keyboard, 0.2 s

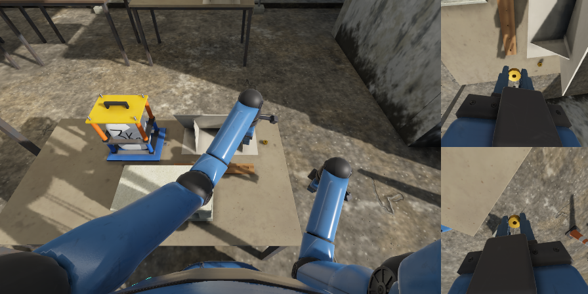R 384 767 349, 8 98 18, 65 -19 74, 24. L 109 645 505, 7 99 11, 25 -13 96, 26. Base. Head 0 54. Camera 910, 0 81 58, 100 0 0

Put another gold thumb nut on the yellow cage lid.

R> x24 L> a15 r35 w26 i1 q6 l1 x26
